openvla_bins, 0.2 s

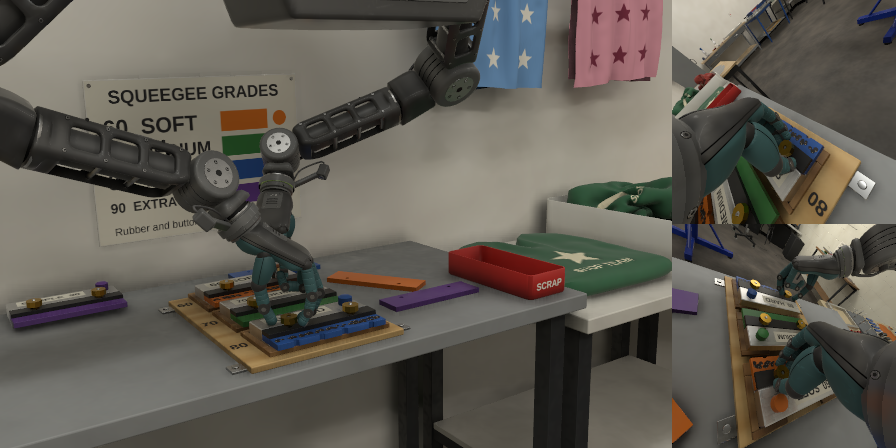R -97 80 1258, 3 98 21, -14 21 -97, 17, tips 15 30 124, 24 62 125, 6 62 125, -10 42 56. L -69 131 1014, 3 98 21, -99 5 -9, 29, tips 15 -25 124, 24 -69 125, 6 -68 125, -10 -40 66. Base. Camera 1236, -3 -98 -21

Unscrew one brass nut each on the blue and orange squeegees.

128 128 128 125 52 112 7 128 128 128 128 128 128 128 128 128 128 129 128 128 128 128 131 202 144 53 128 126 128 128 130 128 128 130 128 128 128 128 128 128 128
